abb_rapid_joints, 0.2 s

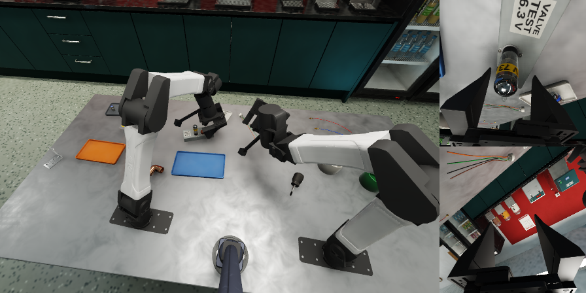R joints 45 6 129 -28 128 35, 450 -33 983, 97 10 -24, 1 92 39, 75. L joints 18 32 85 53 78 -48, 458 171 872, 10 -24 -97, 92 39 0, 75. Camera -86 13 1488, 60 11 -79, 18 -98 0
T_ROB_R: MoveAbsJ [44.6,6.0,129.3,-27.5,127.6,35.1], vmax, fine, tool0;
T_ROB_R: g_MoveTo 75.0;
T_ROB_L: MoveAbsJ [17.7,31.9,85.2,53.1,78.5,-48.0], vmax, fine, tool0;
T_ROB_L: g_MoveTo 75.0;

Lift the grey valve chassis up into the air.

T_ROB_L: MoveAbsJ [17.7,31.9,85.2,53.1,78.4,-48.1], vmax, fine, tool0;
T_ROB_L: g_MoveTo 39.3;
